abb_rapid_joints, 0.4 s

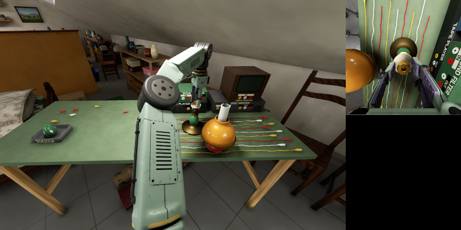R joints -9 119 108 48 57 97 -134, 850 -168 970, 0 0 -100, 99 13 0, 40. Torso joints 566. Base. Camera 244 -5 1313, 81 -5 -58, -6 -100 0
MoveAbsJ [-9.1,119.2,108.1,47.9,56.7,97.2,-133.8], vmax, fine, tool0;
g_MoveTo 39.7;
Set_torso [566.5];
Set_base [0.0,0.0,0.0];

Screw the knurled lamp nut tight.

MoveAbsJ [-9.2,119.3,108.2,47.9,56.6,97.2,-135.4], vmax, fine, tool0;
g_MoveTo 20.7;
Set_base [-0.1,-0.2,0.0];
